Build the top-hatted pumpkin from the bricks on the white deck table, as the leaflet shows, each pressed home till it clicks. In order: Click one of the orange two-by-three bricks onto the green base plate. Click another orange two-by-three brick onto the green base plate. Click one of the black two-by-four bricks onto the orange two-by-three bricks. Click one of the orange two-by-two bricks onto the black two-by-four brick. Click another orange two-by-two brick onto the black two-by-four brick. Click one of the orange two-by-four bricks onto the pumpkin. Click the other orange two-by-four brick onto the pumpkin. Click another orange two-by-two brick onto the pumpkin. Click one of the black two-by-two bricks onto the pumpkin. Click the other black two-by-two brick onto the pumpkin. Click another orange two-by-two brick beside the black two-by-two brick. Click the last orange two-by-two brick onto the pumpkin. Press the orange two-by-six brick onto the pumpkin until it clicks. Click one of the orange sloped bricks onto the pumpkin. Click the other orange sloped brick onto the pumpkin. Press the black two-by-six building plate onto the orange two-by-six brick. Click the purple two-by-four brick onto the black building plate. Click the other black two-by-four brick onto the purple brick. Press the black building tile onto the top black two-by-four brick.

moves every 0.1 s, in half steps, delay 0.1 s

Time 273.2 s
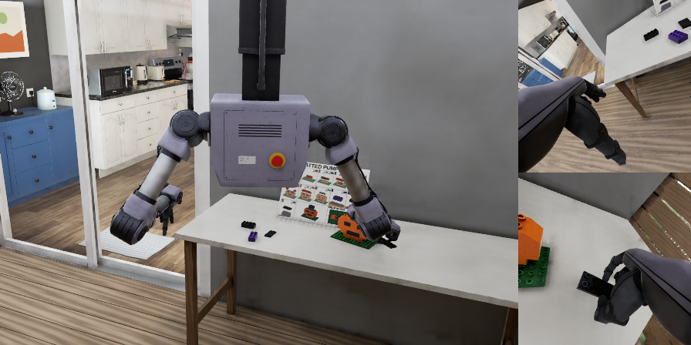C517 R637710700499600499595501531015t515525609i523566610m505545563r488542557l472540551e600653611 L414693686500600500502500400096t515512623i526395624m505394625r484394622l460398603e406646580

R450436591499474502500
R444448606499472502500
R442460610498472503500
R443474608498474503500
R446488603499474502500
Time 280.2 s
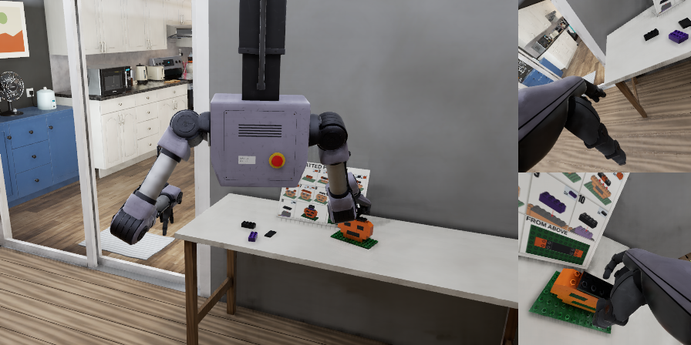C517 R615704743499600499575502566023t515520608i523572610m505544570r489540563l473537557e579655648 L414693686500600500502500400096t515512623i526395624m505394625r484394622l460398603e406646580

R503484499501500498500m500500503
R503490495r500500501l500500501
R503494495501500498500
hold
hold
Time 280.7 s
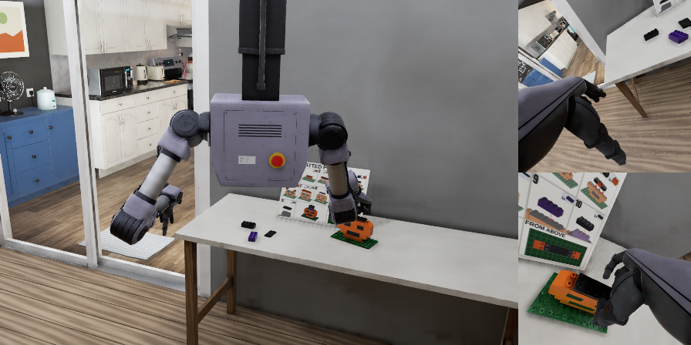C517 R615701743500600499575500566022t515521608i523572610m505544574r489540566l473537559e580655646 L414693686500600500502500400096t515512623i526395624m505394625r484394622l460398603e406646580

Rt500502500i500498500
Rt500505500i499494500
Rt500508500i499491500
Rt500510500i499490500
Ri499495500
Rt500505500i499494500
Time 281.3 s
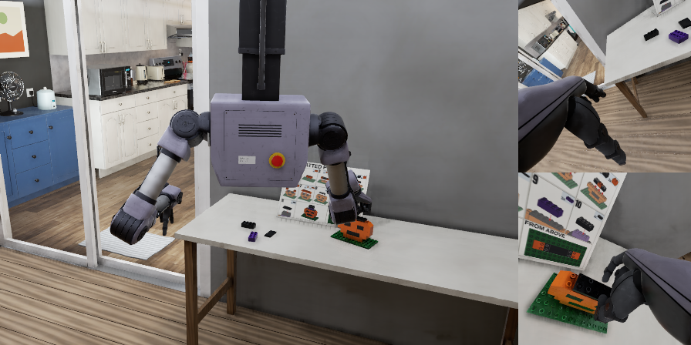C517 R615701743500600499575500566010t515528608i522563610m505544574r489540566l473537559e580655646 L414693686500600500502500400096t515512623i526395624m505394625r484394622l460398603e406646580

Rt500504500i499495500
Rt501495499i500497498
Rt501504497i499491495m500500498r500500498l500501499
Rt501500500i500499500m500500501r500500501l500500501
Rt500503501i500501502m500500501r500500501l500500501
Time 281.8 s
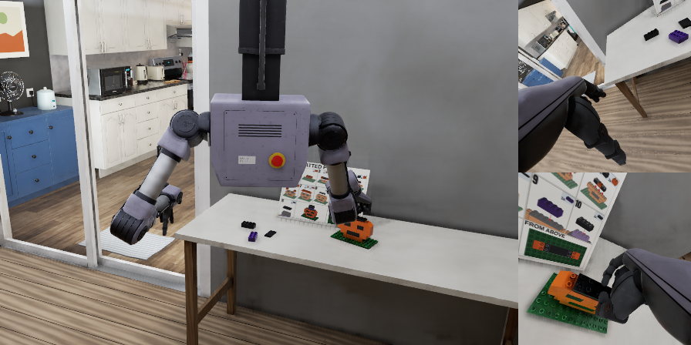C517 R615701743500600499575500566003t516532608i522556608m505544574r489540565l473537559e580655646 L414693686500600500502500400096t515512623i526395624m505394625r484394622l460398603e406646580

Rt499500501i500502502m500500501r500500501l500500501
R500502500t500507497i499494497m500500498r500501498l500500498
R500508500t500502500i500501500m500500499r500501500l500500499
R498514499m500500501r500500501
R499520497l500500501
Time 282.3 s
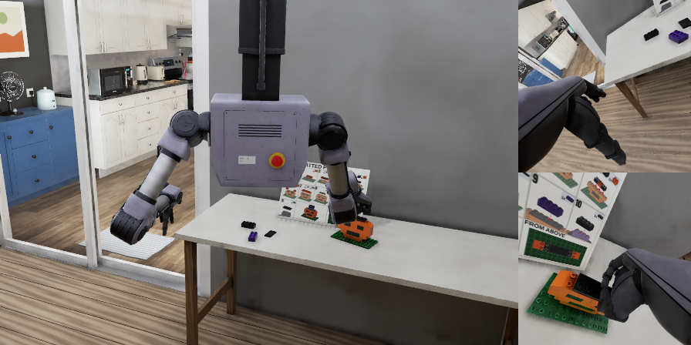C517 R616701743500600499575500566000t516538607i521552608m505544573r489541565l473538559e580655646 L414693686500600500502500400096t515512623i526395624m505394625r484394622l460398603e406646580

R499524495497500501500m500500501
R498532492t499499502i500504503
R497540489495500501500i500505504
R498544485493500503500t500500502i500502502r500500499
R497546482t500502501i500500502m500500497r500500497l500500498
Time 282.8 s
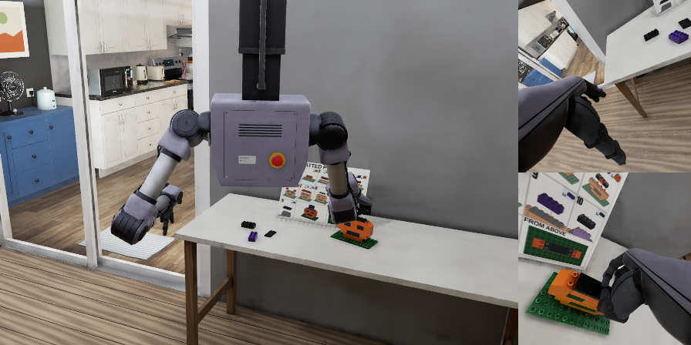C517 R616703743501600499575500566000t516537606i522553606m505544575r489540567l473538559e579655647 L414693686500600500502500400096t515512623i526395624m505394625r484394622l460398603e407646580

R495548481t501505500i500498501
Rt501508500i500496501m500500497r500500497l500500497
Ri500497501m500500497r500500497
Rm500500497r500500497l500500498
R493538480m500500497r500500497l500500498
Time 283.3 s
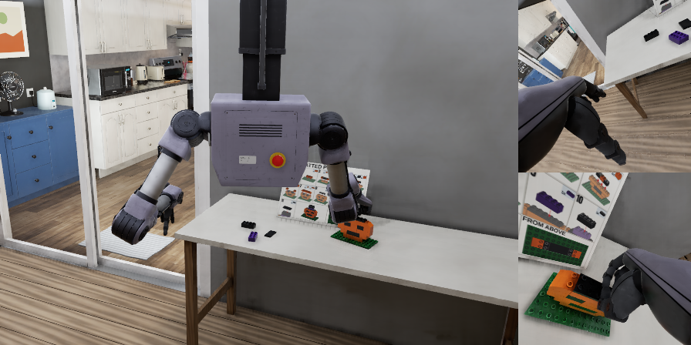C517 R616704744500600499575500566000t517539604i521551603m505544571r489540562l473538557e579655647 L414693687500600500502500400096t515512623i526395624m505394625r484394622l460398603e407646580

R496522488496500500500
R499502497498500499500t500504501i500499503m500500497r500500498l500500498
R500484500501500498500t500501502i500501503m500499500r500500501l500501500
R502468501t499497502i500505503m500500504r500500504l500500503
R501456503t499490503i501510503m500500506r500499506l500500505
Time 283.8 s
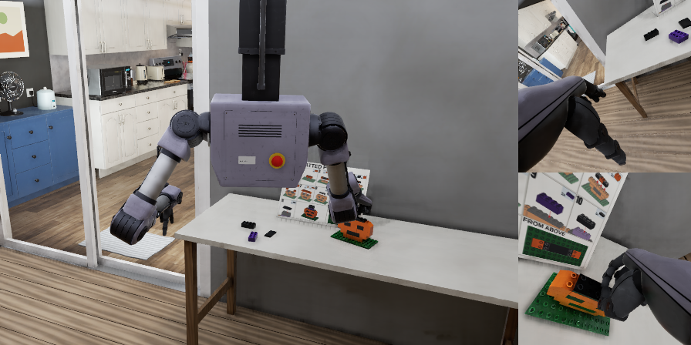C517 R616702743500600499575500566000t516540606i521552607m505543567r489540559l473538554e580655647 L414693686500600500502500400096t515512623i526395624m505394625r484394622l460398603e406646580

R501456503t499490502i501511503m500501506r500500505
R500474500
R500492500i500503500m500500502l500500501
hold
hold
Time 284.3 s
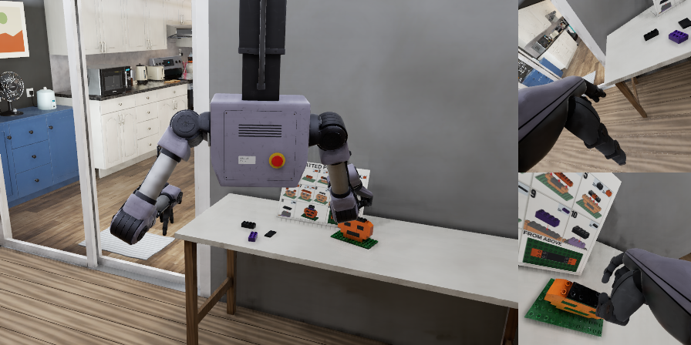C517 R616694744501600500575500566009t515530608i522563610m505544574r489540566l473538559e581655648 L414693686500600500502500400096t515512623i526395624m505394625r484394622l460398603e406646580

hold
Rt500497504i500505506m500500504
Rt500486513i501518515m500505522
Rt500475515i503532515m500528543
Rt500469511i503532508m500552543
Rt500472502i502523500m500552526
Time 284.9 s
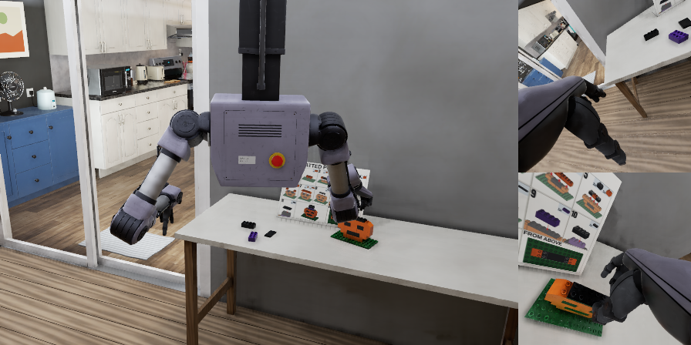C517 R616694744501600500575500566048t515511623i524589626m505557610r489540566l473538559e581654648 L414693686500600500502500400096t515512623i526395624m505394625r484394622l460398603e406646580

Rm500536507
Rt500492498m500517500
hold
Rm500503500
hold
hold
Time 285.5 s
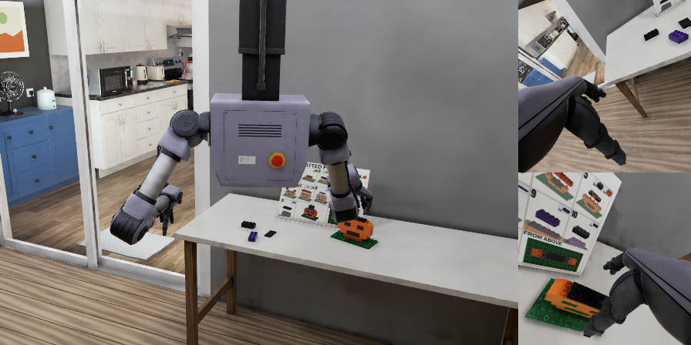C517 R616694744501600500575500566096t515488623i526605624m505606625r489540566l473538559e581654648 L414693686500600500502500400096t515512623i526395624m505394625r484394622l460398603e406646580

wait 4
R493494500500492500500t500504501m500499500
R482488499500482500500t500509501i500497501m500495500
R463488496500468500500t500512501i499493501m500492500
R441490497499454502500t500512501i499490501m500490501
R421500495499442502500t500511500i499490500m500489500
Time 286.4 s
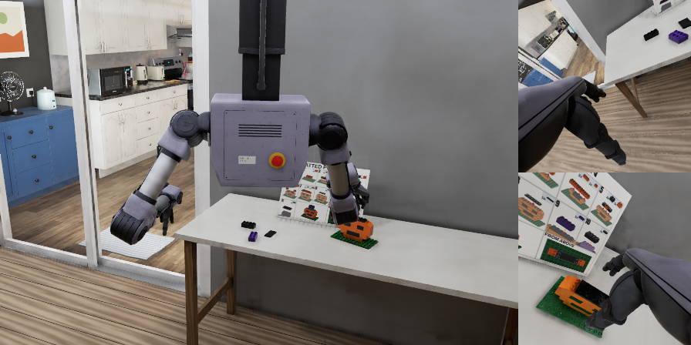C517 R610692744501600500562500579086t515499624i525600626m505600625r489540566l473538559e581655645 L414693686500600500502500400096t515512623i526395624m505394625r484394622l460398603e406646580

R411510496500434500500t500511500i499490499m500489500
R403520495499430502500t500512500i499490500m500489500
R403522495499430502500t500507500i499490500m500489500
R403524495499428502500t500505500i499490500m500489500
R401526494501428503500t500503500i500495500m500495500
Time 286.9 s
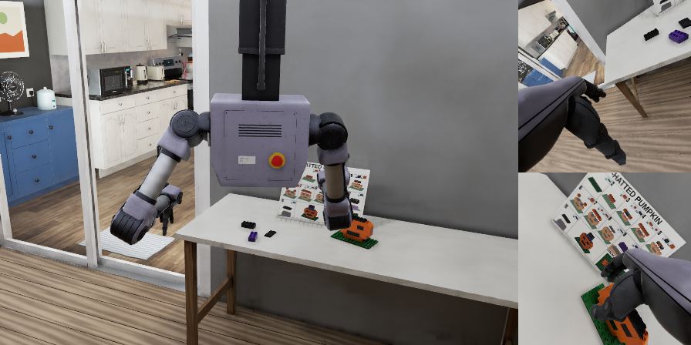C517 R586696743501600499505501600054t515514624i524583626m505583625r489540566l473538559e574659640 L414693686500600500502500400096t515512623i526395624m505394625r484394622l460398603e406646580

R403526495501430503500t500503500i500495500m500495500
R404526496499430502500i500498500m500498500
R404526496499430502500t501510499i500494500m500494499r500500498l500500498
R403528495499428502500t500501500i500499500m500499500r500500501l500500501
R410532495499432502500r500500501l500500501
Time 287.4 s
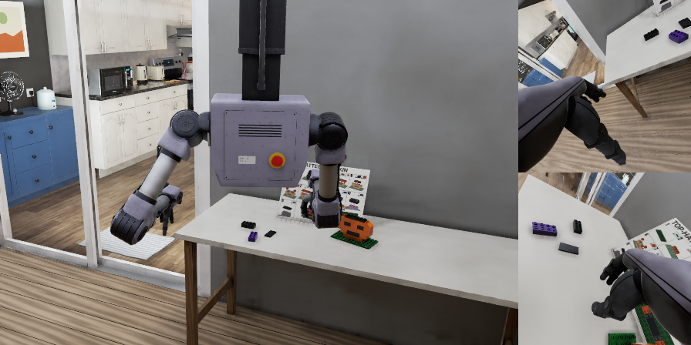C517 R560703742501600500443501582039t515521624i523575625m505575625r489540565l473538558e565659643 L414693686500600500502500400096t515512623i526395624m505394625r484394622l460398603e407646580

R413534497499434502500l500500501
R431536498499444502500m500501500
R451534496499456502500
R472528497499468502500
R487518499499482502500
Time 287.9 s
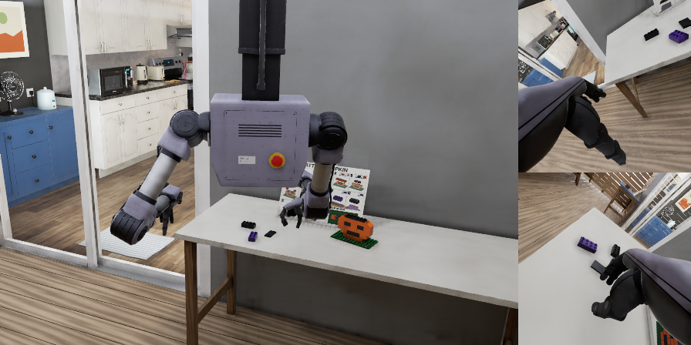C517 R541712741500600500410501543044t515518624i523577625m505576625r489540566l473538560e556655654 L414693686500600500502500400096t515512623i526395624m505394625r484394622l460398603e407646580

R496508500500492500500
hold
hold
hold
B500501501
B498506511
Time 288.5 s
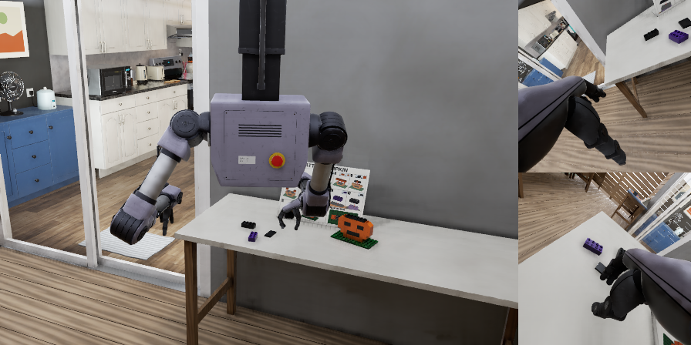C517 R540714741500600500407501538044t515518624i523577625m505576625r489540566l473538560e555654656 L414693686500600500502500400096t515512623i526395624m505394625r484394622l460398603e406646580

B495514528
R494502499 B492522545
B491526554
B491526554
B492521543
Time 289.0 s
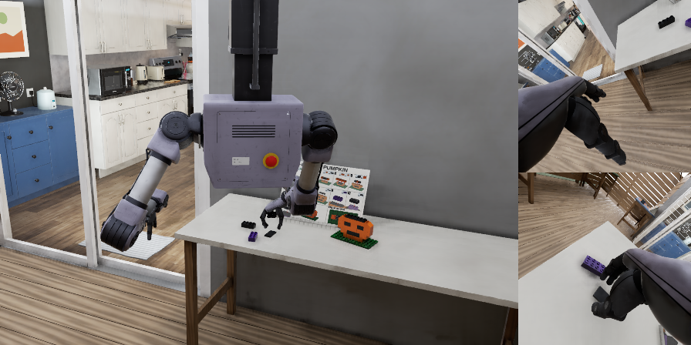C517 R516714741500600499404500527044t515518624i523577625m505576625r489540566l473538560e541654659 L397693672500600500514500401096t515512623i526395624m505394625r484394622l460398603e402646566

B496512524
hold
hold
hold
hold
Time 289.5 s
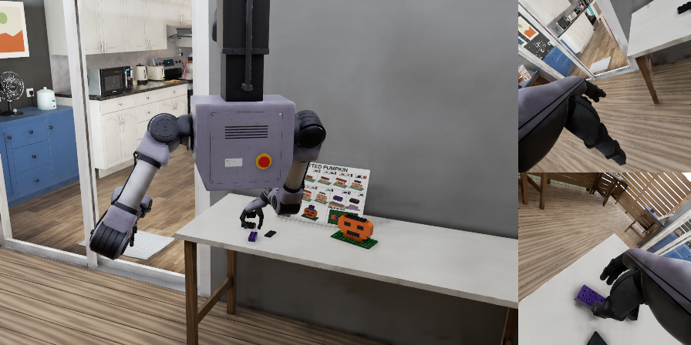C517 R499714740501600500402501518044t515518624i523577625m505576625r489540566l473538560e530654660 L386693661500600500522500402096t515512623i526395624m505394625r484394622l460398603e399645556

hold
hold
hold
hold
hold
hold
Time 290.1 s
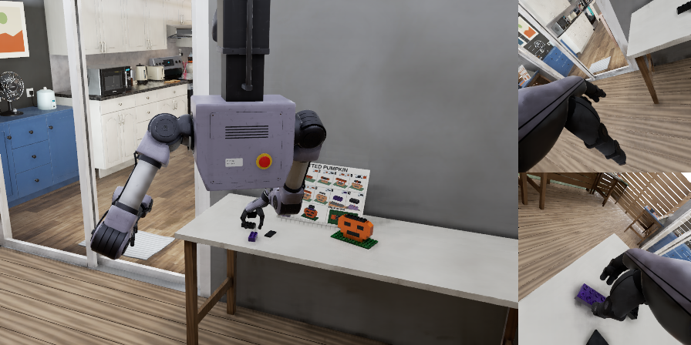C517 R499714740500600500402501519044t515518624i523577625m505576625r489540566l473538560e531654660 L386693661500600500522500402096t515512623i526395624m505394625r484394622l460398603e400646556

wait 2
R501518498
R501534498
R501542498
R502536501502502501500t500502500i500498500m500498500
R502530501t500505500i499495500m500495500
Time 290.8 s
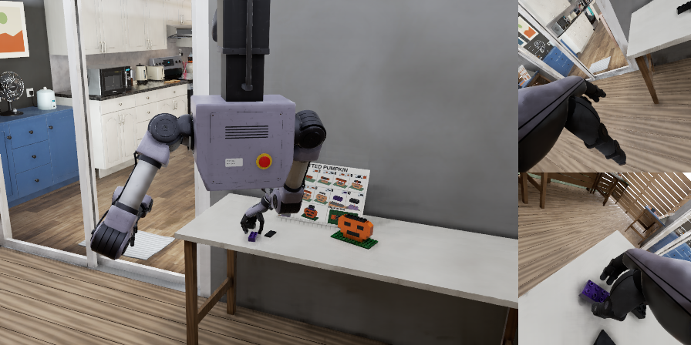C517 R499721740500600499402500519044t515518624i523577625m505576625r489540566l473538560e531653661 L386693661500600500522500402096t515512623i526395624m505394625r484394622l460398603e400646556

R501524498t500509500i499491500m500492500
Rt500511500i499490500m500490500
R500504500t500511500i499489500m500489500
Rt501507498i500496499m500497499r500500499l500500499
Rt502521493i499491497m500492496r500500497l500500497
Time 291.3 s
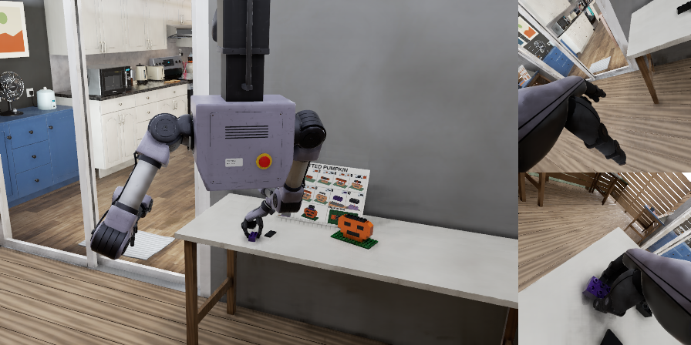C517 R499725740500600500402500519028t515525625i522567626m505567626r489540566l473538560e531653662 L386693661500600500522500402096t515512623i526395624m505394625r484394622l460398603e400646556

Rt504533486i499486494m500487493
R500500500t504533487i499484494m500486493r500500497
R500498500t504534487i498481494m500482493r500500497l500500498
R504490500500502500500t503533487r500500497l500500498
R514478497500508500500r500500497l500500498
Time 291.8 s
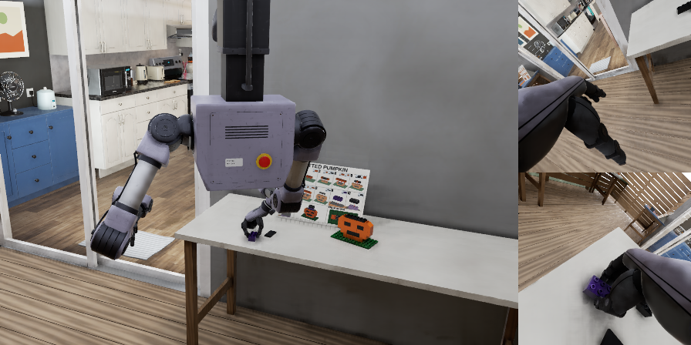C517 R500724740500600500402500520025t515527624i522568625m505568625r489540562l473538556e531653662 L386693661500600500522500402096t515512623i526395624m505394625r484394622l460398603e400646556

R538468490500522500500t504534486r500501497l500500498
R563460484500534500500
R593460476500548500500r500501497l500501498
R613464474500558500500
R625466474499562502500
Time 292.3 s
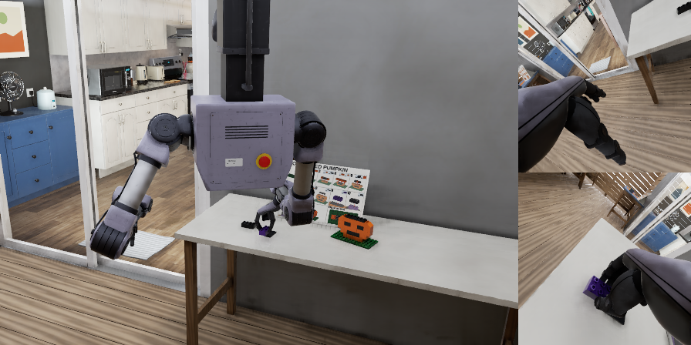C517 R516715736500600500412500548025t514527624i522567625m505568625r488541557l473538553e541659649 L386693661500600500522500402096t515512623i526395624m505394625r484394622l460398603e399646556

R629468479499564502500r500501499l500501499
R630468485500566500500
R633468488500568500500
R632466497500568500500r500501500l500501499
R632466505500566500500
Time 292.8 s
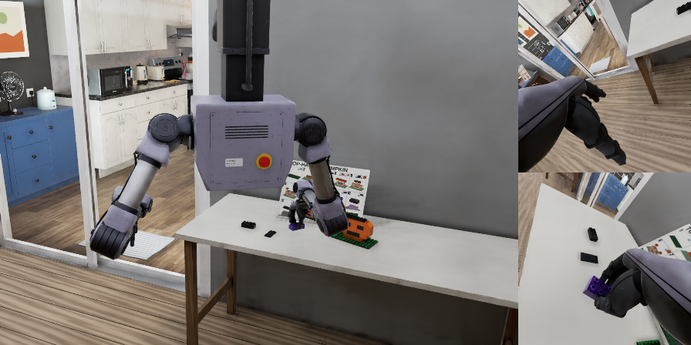C517 R550706730499600500456500590025t514527624i522567625m505568625r488542556l472539552e568659630 L386693661500600500522500402096t515512623i526395624m505394625r484394622l460398603e399645556

R630468512501566498500
R629468519501566498500
R631468527500568500500
R628468532500566500500
R627470536499564497500
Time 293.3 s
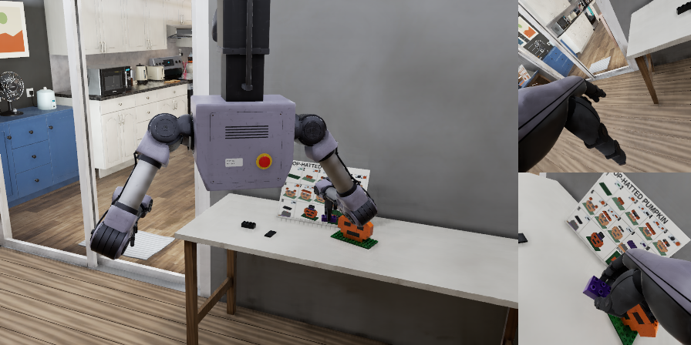C517 R586697735499600500516500599025t514527624i522567625m505568625r488543556l472540551e591648628 L386693661500600500522500402096t515512623i526395624m505394625r484394622l460398603e399645556

R617476537499560497500
R597486532501552498500
R580496527501542498500
R551504516499526497500
R527508509498516499500t506534486m500482492
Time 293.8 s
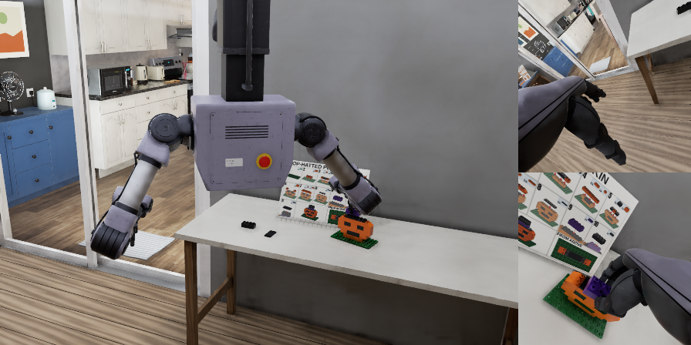C517 R612693743499600501559500581025t514527624i522567625m505568625r488543556l472540551e597641639 L386693661500600500522500402096t515512623i526395624m505394625r484394622l460398603e400646556

R510508503
hold
hold
hold
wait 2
R502500501
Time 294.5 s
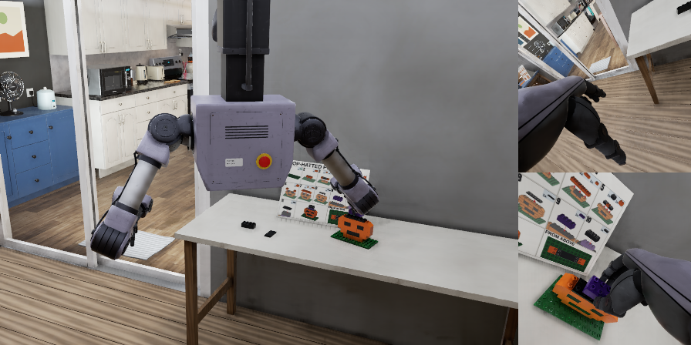C517 R614694743499600500562500578025t516527624i522567625m505567625r488543556l472540551e595642641 L386693661500600500522500402096t515512623i526395624m505394625r484394622l460398603e400646556

hold
hold
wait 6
R500510500501498498500
R498518499
R499518497t503534486m500483493
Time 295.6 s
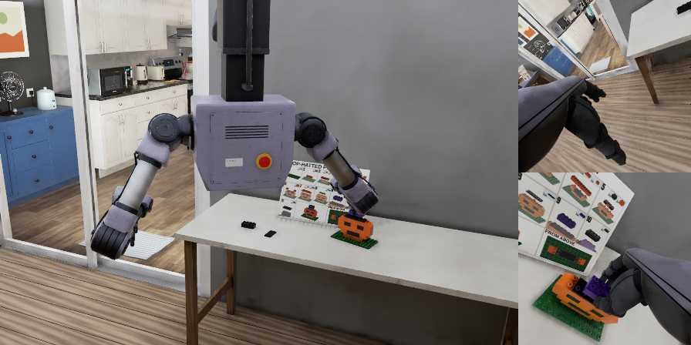C517 R614695743500600500561500579025t516527624i522567625m505567625r488543556l472540551e595642641 L386693661500600500522500402096t515512623i526395624m505394625r484394622l460398603e400646556

R500512500502498501500
R499510497
R499514495497500501500
R498520492
R497526489
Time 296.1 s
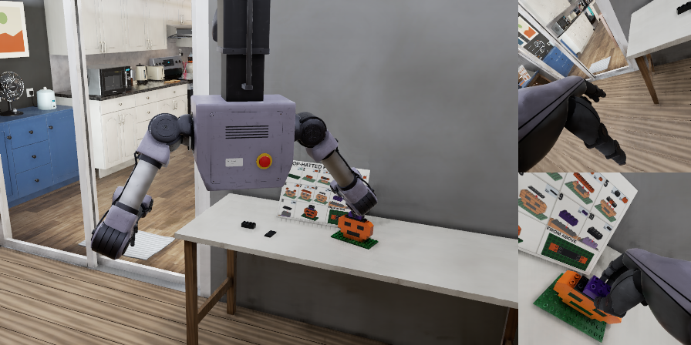C517 R614697743500600500561500579025t515527624i522567625m505567625r488543556l472540551e594643641 L386693661500600500522500402096t515512623i526395624m505394625r484394622l460398603e400646556

R496530488
R497532486496502502500
R497530486
hold
hold
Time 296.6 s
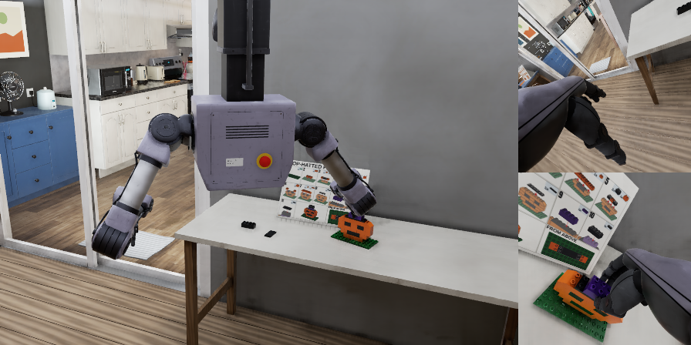C517 R614698743500600500561500579025t515527624i522567625m505567624r488543556l472540551e593644641 L386693661500600500522500402096t515512623i526395624m505394625r484394622l460398603e400646556

R498514492499500502500t503526491i499486496m500487496
R499502497500500500500t501509498i500495499m500495499
R500500500t500499500i500501500m500500499
Rm500500499
Rm500501500
Rt500500499i500501500
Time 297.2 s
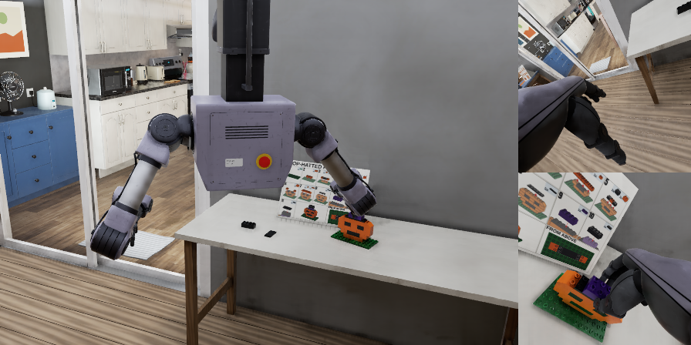C517 R614698743500600500561500579029t515524624i522569625m505569625r488543556l472540551e593643642 L386693661500600500522500402096t515512623i526395624m505394625r484394622l460398603e400646556

Rt500498500i500503500m500503500
Rt500493500i501507500m500507500r500499503l500499502
Rt500491500i501507500m500509500r500499505l500499504
Rt500494500i500504500m500505500r500499505l500499504
Rt500498500m500501500r500499505l500499505
Rr500499504l500499504
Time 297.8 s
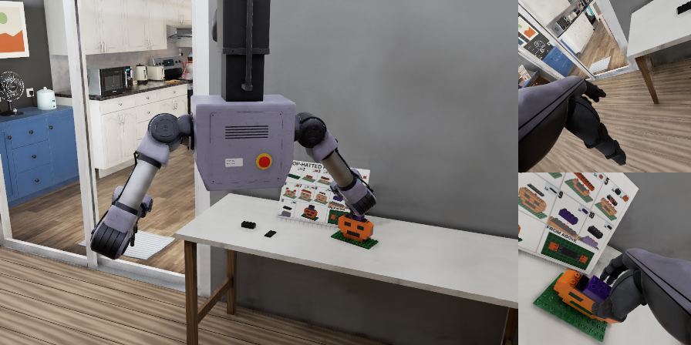C517 R614698743500600500561500579045t515516624i523576625m505577625r488542560l473539554e593643641 L386693661500600500522500402096t515512623i526395624m505394625r484394622l460398603e400646556

Rr500498504l500499504
Rt500501500
hold
hold
R500488500
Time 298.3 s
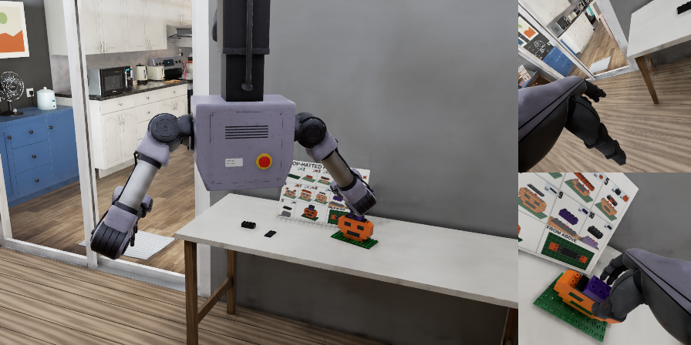C517 R614698743500600500561500579044t515517624i523576625m505576625r489540566l473538559e593643642 L386693661500600500522500402096t515512623i526395624m505394625r484394622l460398603e400646556

R496474500
R479464504500502500500
R457462509500504500500
R427472517500506500500
R403484521500510500500
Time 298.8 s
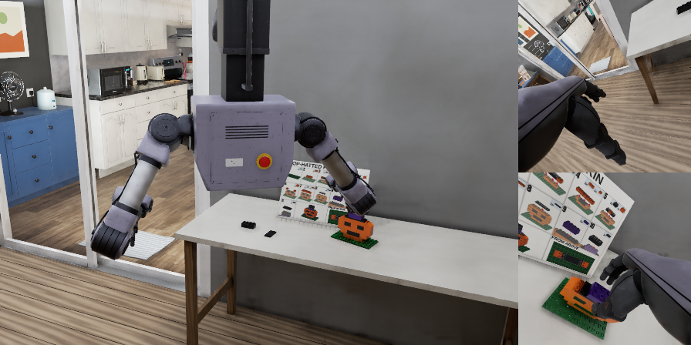C517 R608690745500600501563499578044t515517624i523576625m505576625r489540566l473538560e593643642 L386693661500600500522500402096t515512623i526395624m505394625r484394622l460398603e400646556

R396504522498510499500
R402522520498510499500
R425538516500508500500
R450546510500506500500
R476540505500504500500
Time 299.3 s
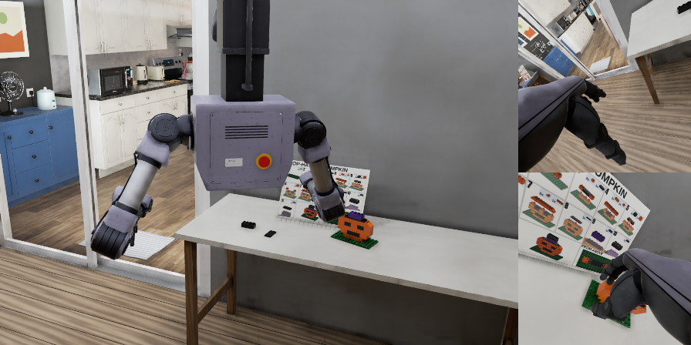C517 R584695750500600500569500572044t515517624i523576625m505576625r489540566l473538560e569654650 L386693661500600500522500402096t515512623i526395624m505394625r484394622l460398603e400646556

R492528502500504500500
R499514502
R500504500
hold
hold
B500500501
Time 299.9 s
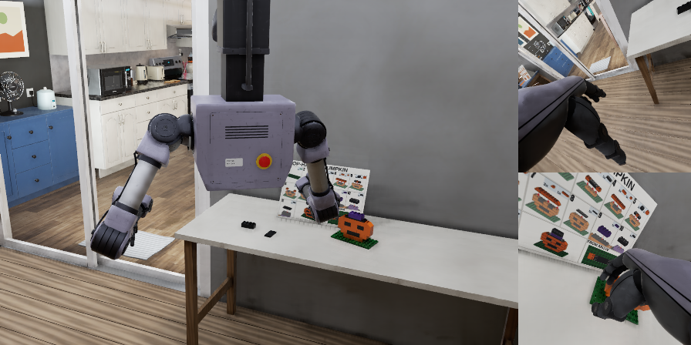C517 R582700751500600500571500571044t515517624i523576625m505576625r489540566l473538560e563655651 L386693661500600500522500402096t515512623i526395624m505394625r484394622l460398603e400646556

B501503509
B503509523
B505516540
B506521554
B506525563
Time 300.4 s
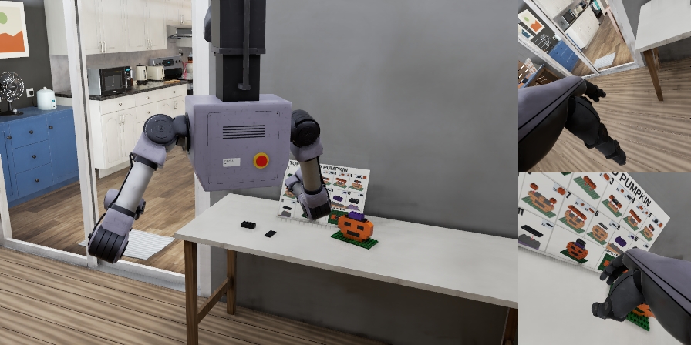C517 R564700759500600500564500577044t515517624i523576625m505576625r489540566l473538560e557655656 L376693652500600500530500405096t515512623i526395624m505394625r484394622l460398603e399646550

B507526566
B507526567
B506525564
B505522555
B504516541
